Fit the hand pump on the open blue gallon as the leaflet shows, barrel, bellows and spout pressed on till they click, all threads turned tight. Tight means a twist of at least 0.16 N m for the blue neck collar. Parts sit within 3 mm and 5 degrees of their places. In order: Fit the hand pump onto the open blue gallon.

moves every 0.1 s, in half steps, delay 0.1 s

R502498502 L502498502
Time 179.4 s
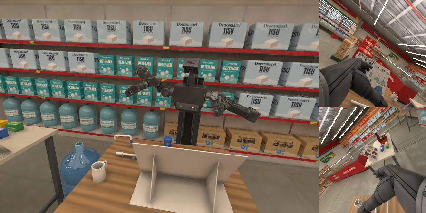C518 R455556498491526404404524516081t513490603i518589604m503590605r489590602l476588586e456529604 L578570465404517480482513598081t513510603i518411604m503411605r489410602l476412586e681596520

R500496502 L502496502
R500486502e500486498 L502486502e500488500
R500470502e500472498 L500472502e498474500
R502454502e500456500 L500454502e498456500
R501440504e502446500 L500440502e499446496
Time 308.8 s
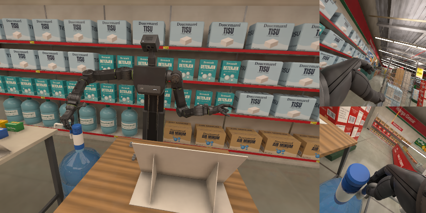C518 R359615469512599493482495402004t513530604i520548606m505546605r491536547l482535543e354543564 L618577479573517434435548441060t513497605i520424605m506424606r492466555l483468550e554608562

R502500502
hold
hold
R502502502
R502506502
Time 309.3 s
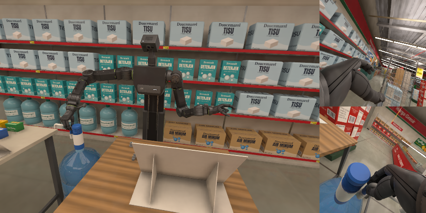C518 R359615469511599493482495402004t513530604i520548606m505546605r491536547l482535543e354543564 L618577479573517434435548441060t513497605i520424605m506424606r492466555l483468550e554608562

R502508502
R502510500
R504512501
R504514501
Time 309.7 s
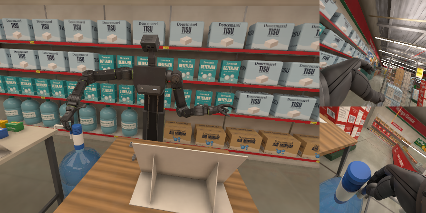C518 R359617469511599493482495402004t513530604i520548606m505545605r491536547l482535543e354543563 L618577479573517434435548441060t513497605i520424605m506424606r492466555l483468550e554608562

R504516501i498492497m500499500
R504520501
R504524501
R504528501
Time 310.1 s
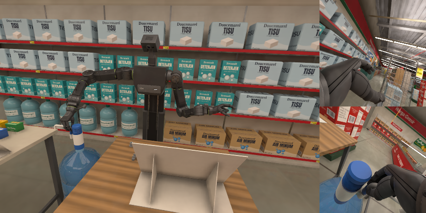C518 R359617469511599492482494402004t513530604i520547605m505545604r491536547l482535543e354544563 L618577479573517433435547441060t513497605i520424605m506424606r492466555l483468550e554608562

Rt501510497i499495498m500497499
hold
hold
R504518503
R504510503
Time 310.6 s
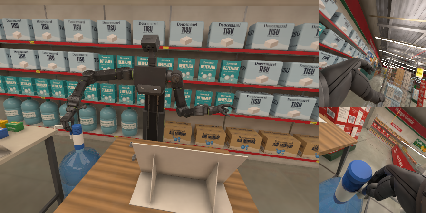C518 R359618469511599492482494402004t512530604i520547605m505545603r491536547l482535543e354544562 L619577479573517433435547441060t513497605i520424605m506424606r492466555l483468550e554608562

R504502503
R504496503
R504492503
R504490503
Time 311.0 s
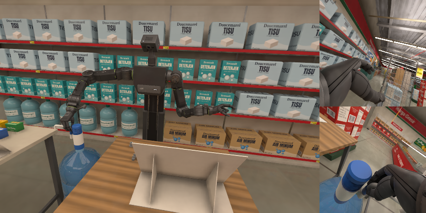C518 R359617469511599493482495402004t512530604i520548605m505545604r491536547l482535543e354544563 L618577479573517434435548441060t513497605i520424605m506424606r492466555l483468550e554608562

hold
hold
R504492501
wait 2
R502494500t500505499i500497499m500498499
R502496500t500501500i500501500m500501500
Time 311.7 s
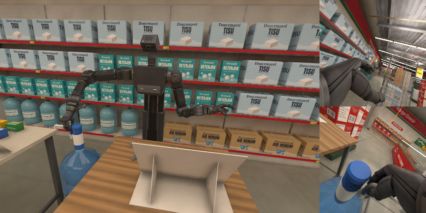C518 R359617469511599493482495402005t512530604i520548605m505546605r491536547l482535543e354543563 L618577479573517434435548441060t513497605i520424605m506424606r492466555l483468550e554608563

R502498502t500499500
Rt500499500i500502500m500502500
R502490502t500498499i500502500m500503500
R502476502t500497500i500503500m500503500
R502444502t500492500i500508500m500511500r500498502l500500502
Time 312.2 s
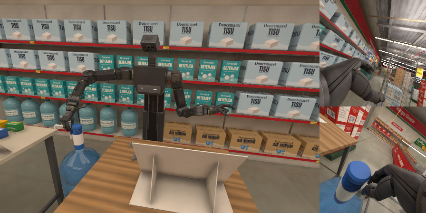C518 R359616469511599493482495402010t512528604i520551606m505548605r491536547l482535543e354543564 L618577479573517434435548441060t513497605i520424605m506424606r492466555l483468550e554608562

R503418505t500487500i500513500m500515500r501497503l500499503
R513404520t500488500i500512500m500515501r500499505l500498505
R528404541r500500504
R545424567m500504500r500500503l500500503
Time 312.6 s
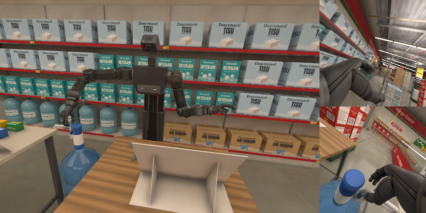C518 R360604471511599493482495402036t512515605i520564606m505564605r492534551l482533547e353539570 L618577479573517434435548441060t513497605i520424605m506424606r492466555l483468550e554608562

R556446585l501500501
R555468581r500500502l501500501
R543482565l500500501
R528492541r500500502l500500501
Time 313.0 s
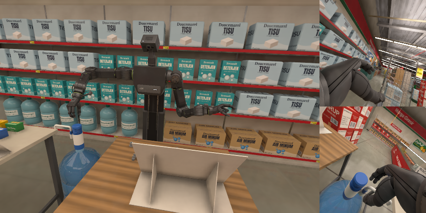C518 R367595481511599492482494402040t512513605i520565606m505566605r492534553l482533548e353536579 L618577479573517434435548441060t513497605i520424605m506424606r492466555l483468550e554608562

Rl500500501
R507498509
hold
hold
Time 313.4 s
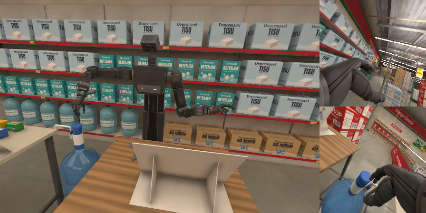C518 R370594486511599493482495402040t512513605i520565606m505566605r492534555l482533550e353535584 L618577479573517434435548441060t513497605i520424605m506424606r492466555l483468550e554608562

hold
hold
hold
hold
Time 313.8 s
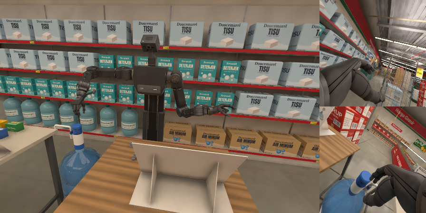C518 R370594486511599493482495402040t512513605i520565606m505566605r492534555l482533550e353535584 L618577479573517434435548441060t513497605i520424605m506424606r492466555l483468550e554608562

hold
hold
hold
